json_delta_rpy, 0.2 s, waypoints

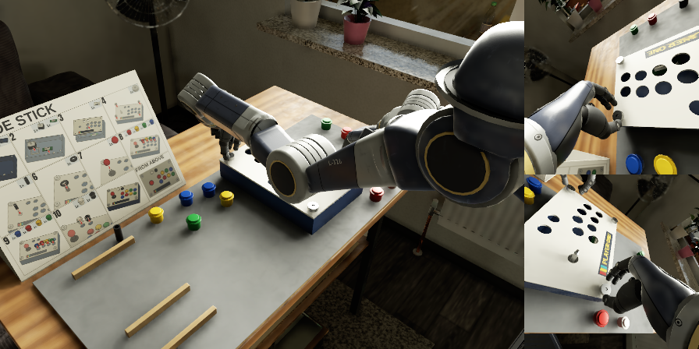R 360 -135 82, 0 -1 -100, 97 -25 0, 28, tips 14 26 124, 24 69 125, 6 70 125, -10 41 65, -21 39 58. L 626 30 86, 1 0 -100, -43 90 0, 29, tips 16 -26 124, 24 -70 125, 6 -70 125, -10 -41 63, -21 -39 58. Base. Camera -35 630 715, 53 -58 -62, -73 -68 2

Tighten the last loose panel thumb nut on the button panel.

{"right": {"position": {"x": -0.4, "y": 2.1, "z": -3.1}, "rotation": {"roll": -0.3, "pitch": 0.5, "yaw": 21.4}, "grip": 0.40, "thumb": {"thumb_x": 5.0, "thumb_y": -10.0, "thumb_z": 1.0}, "index": {"index_x": 0.0, "index_y": 0.8, "index_z": 0.0}, "middle": {"middle_x": 0.0, "middle_y": 0.8, "middle_z": 0.1}, "ring": {"ring_x": 0.0, "ring_y": -0.2, "ring_z": 1.0}, "little": {"little_x": 0.4, "little_y": -0.1, "little_z": 0.9}}, "left": {"position": {"x": -1.0, "y": 1.6, "z": -4.4}, "rotation": {"roll": 0.0, "pitch": 0.5, "yaw": 21.1}, "grip": 0.37, "thumb": {"thumb_x": -2.0, "thumb_y": 5.0, "thumb_z": 1.0}, "index": {"index_x": 0.0, "index_y": -1.0, "index_z": 0.0}, "middle": {"middle_x": 0.0, "middle_y": -0.8, "middle_z": 0.1}, "ring": {"ring_x": 0.0, "ring_y": 0.0, "ring_z": 2.0}, "little": {"little_x": 0.3, "little_y": -0.1, "little_z": 1.1}}, "base": {"forward": 0.1, "left": 0.0, "turn_left": 0.0}}
